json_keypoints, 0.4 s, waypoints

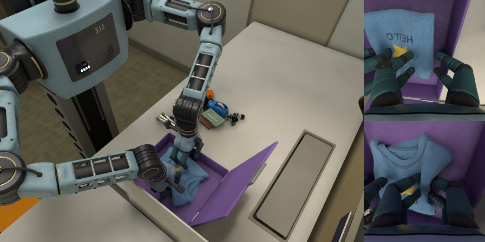R 469 -85 782, 6 28 -96, 2 -96 -27, 1, tips 19 -10 129, 19 7 129, -19 9 129, -19 -9 129. L 463 16 811, 5 -9 -99, 1 100 -9, 40, tips 18 29 131, 19 -28 131, -19 -28 131, -19 28 131. Base. Camera 736 -360 1563, -39 51 -77, 79 61 0
{"right": {"points": [461.2, -117.8, 897.3, 468.5, -74.5, 785.1, 468.9, -94.9, 779.2], "thumb": [19.2, -10.1, 128.8], "index": [18.6, 7.3, 128.6], "middle": [-18.6, 9.0, 129.4], "ring": [-18.6, -8.8, 129.4]}, "left": {"points": [456.8, 26.8, 930.5, 463.0, 46.4, 808.4, 462.6, -13.8, 813.7], "thumb": [18.3, 28.6, 130.7], "index": [18.6, -28.1, 131.2], "middle": [-18.6, -28.0, 131.2], "ring": [-18.6, 28.0, 131.0]}, "base": [0.0, 0.0, 0.000]}

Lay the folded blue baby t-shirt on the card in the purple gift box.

{"right": {"points": [461.0, -117.5, 896.8, 468.3, -74.9, 784.5, 468.8, -94.1, 779.0], "thumb": [18.7, 10.2, 116.9], "index": [18.6, -23.0, 108.0], "middle": [-18.6, -23.5, 106.8], "ring": [-18.6, 23.9, 106.3]}, "left": {"points": [456.6, 26.8, 936.4, 462.9, 47.8, 814.5, 462.7, -13.1, 819.3], "thumb": [18.3, 28.7, 130.6], "index": [18.6, -28.0, 131.2], "middle": [-18.6, -27.7, 131.2], "ring": [-18.6, 27.7, 131.0]}, "base": [0.0, 0.1, 0.000]}
